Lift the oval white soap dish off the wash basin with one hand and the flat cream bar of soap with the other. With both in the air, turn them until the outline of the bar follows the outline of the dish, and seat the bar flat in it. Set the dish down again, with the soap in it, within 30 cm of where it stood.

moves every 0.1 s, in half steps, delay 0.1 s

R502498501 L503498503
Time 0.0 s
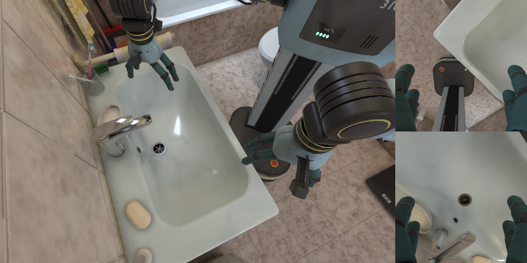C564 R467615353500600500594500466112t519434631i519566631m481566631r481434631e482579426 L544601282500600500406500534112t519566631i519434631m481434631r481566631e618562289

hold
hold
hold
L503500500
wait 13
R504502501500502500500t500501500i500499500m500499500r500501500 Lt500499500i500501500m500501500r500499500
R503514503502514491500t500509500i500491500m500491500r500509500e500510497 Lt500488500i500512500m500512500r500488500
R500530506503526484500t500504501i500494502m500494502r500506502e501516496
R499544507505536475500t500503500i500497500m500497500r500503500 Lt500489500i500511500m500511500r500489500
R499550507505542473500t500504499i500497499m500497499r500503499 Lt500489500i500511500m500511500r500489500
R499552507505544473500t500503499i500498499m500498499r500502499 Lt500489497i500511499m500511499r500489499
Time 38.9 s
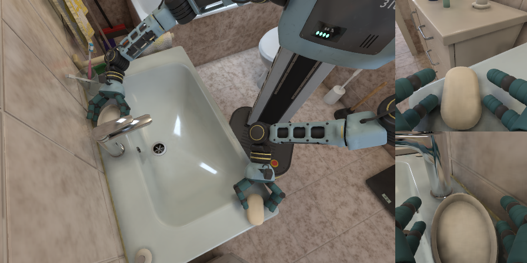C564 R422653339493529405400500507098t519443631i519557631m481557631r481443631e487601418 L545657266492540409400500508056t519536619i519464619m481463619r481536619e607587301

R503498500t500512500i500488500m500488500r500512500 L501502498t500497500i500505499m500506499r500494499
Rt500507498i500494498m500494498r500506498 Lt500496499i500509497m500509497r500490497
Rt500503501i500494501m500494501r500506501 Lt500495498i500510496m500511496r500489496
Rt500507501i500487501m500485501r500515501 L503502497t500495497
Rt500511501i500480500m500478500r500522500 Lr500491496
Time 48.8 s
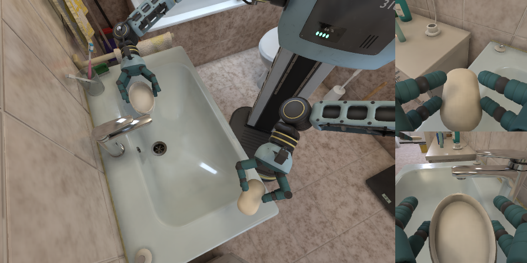C564 R454635353530530410405500468094t519438631i519548632m481546632r481454631e498589439 L533623269452544424416501554032t519526614i519477613m481470616r481531615e619559288

R590476508500454500500e513520500 L457422513504552498500
R589474497500458500500 L463430516503552497500
R586474482498460499500 L470438519503550497500
R587474469498462499500 L478446523501550498500
R584474454500464500500 L484456525501550498500
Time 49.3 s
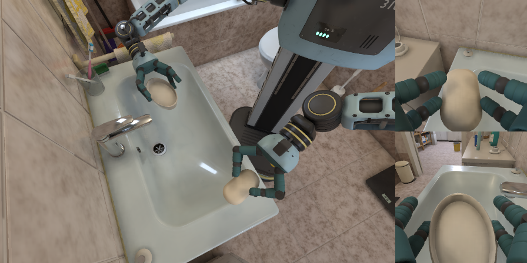C564 R472631353555530422418500442094t519438631i519548632m481546632r481454631e501591441 L524609273430547446439501579032t519526614i519477613m481470616r481531615e628548287

R583476442500466500500 L489466528503550497500
R581474430500468500500 L497476531503550497500
R578474417500472500500 L503482534503548497500e538494493
R576474407500474500500 L510492537503548497500e537504490
R576474402500474500500 L516502543503548497500e535508490
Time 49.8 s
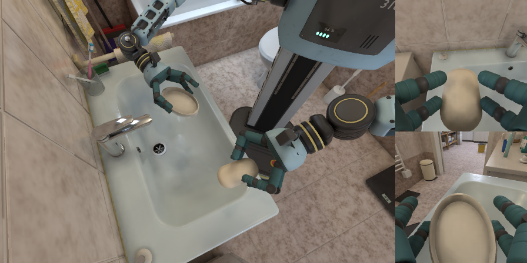C564 R488626340571530436433500426094t519438631i519548632m481546632r481454631e494589436 L522603279418549472469501595032t519526614i519477613m481470616r481531615e635543286

R576474399500476500500e427464419 L522512545503548497500e529506493
R573476399500476500500 L525518548500546497500e522504495
R566478407500480500500 L526522546500542497500
R559480419499482502500 L526522543500538497500
R548482431499486502500 L525522542500536497500
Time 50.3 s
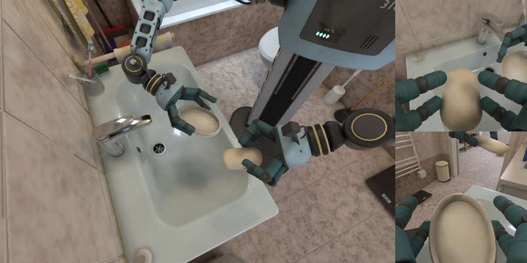C564 R502622321581530450447501415094t519438631i519548632m481546632r481454631e480582420 L526606288414551499499502600032t519526614i519477613m481470616r481531615e641544285

R532488453 L528522545501540496500
L531526550501544496500
R502498491500500503500 L533528554501548496500
L533528554501546496500
L524520539500534497500
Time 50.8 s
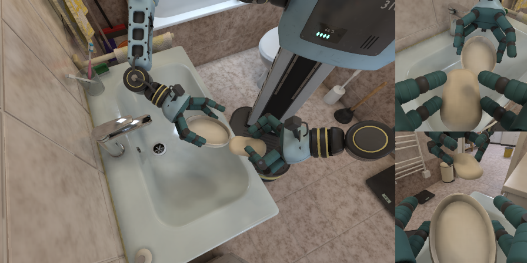C564 R507620313583530454452500412094t519438631i519548632m481546632r481454631e473565405 L531611298418553523528501596032t519526614i519477613m481470616r481531615e641541286

L516512521
hold
hold
hold
L503498503
hold
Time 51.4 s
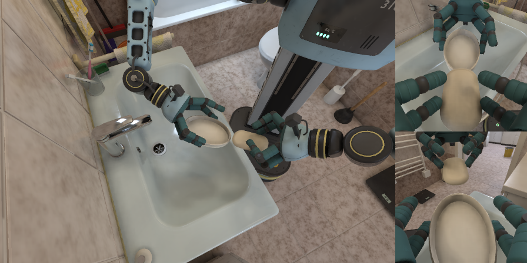C564 R507620313583530454452500412094t519438631i519548632m481546632r481454631e472564404 L533613302422554532538501592032t519526614i519477613m481470616r481531615e639540287

hold
hold
hold
R502496504
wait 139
L478500513500498497500
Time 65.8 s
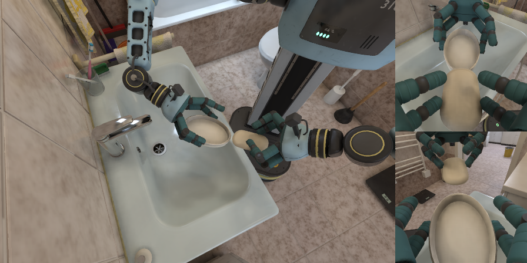C564 R507620313583530454452500412094t519438631i519548632m481546632r481454631e472565404 L533613302422554532538501592032t519526614i519477613m481470616r481531615e639540287

L452500525
L432502534
L426504534498496499500
L426508534
L430510533
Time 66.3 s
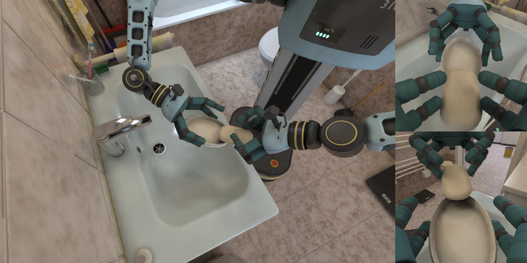C564 R507620313583530454452500412094t519438631i519548632m481546632r481454631e472565404 L523614307423556531537500593032t519526614i519477613m481470616r481531615e630540289

L433512530
L437512528
L444512526500500500500
L452512522
L464512517
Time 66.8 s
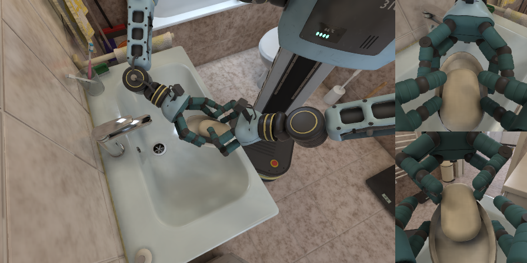C564 R507620313583530454452500412094t519438631i519548632m481546632r481454631e472565404 L510617312423556530537500593032t519526614i519477613m481470616r481531615e617543294

L477510512
L489508507
hold
hold
hold
